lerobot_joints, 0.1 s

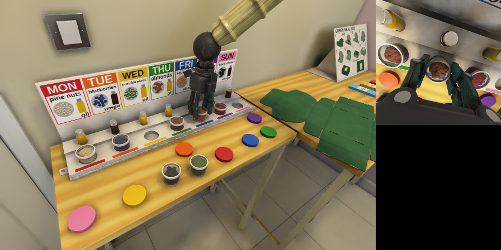R joints 129 24 26 102 -52 -46 56, 753 -195 922, 0 0 -100, -26 -97 0, 50. Torso joints 647. Base. Camera 389 300 1328, 51 -60 -62, -73 -68 5
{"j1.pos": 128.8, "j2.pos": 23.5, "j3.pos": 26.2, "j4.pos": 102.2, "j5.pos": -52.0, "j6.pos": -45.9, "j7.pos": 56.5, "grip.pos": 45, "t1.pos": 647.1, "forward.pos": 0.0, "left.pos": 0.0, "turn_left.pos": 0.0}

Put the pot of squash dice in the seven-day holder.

{"j1.pos": 128.2, "j2.pos": 23.2, "j3.pos": 25.7, "j4.pos": 102.1, "j5.pos": -52.2, "j6.pos": -44.9, "j7.pos": 56.7, "grip.pos": 41, "t1.pos": 647.2, "forward.pos": 0.2, "left.pos": 0.0, "turn_left.pos": 0.0}
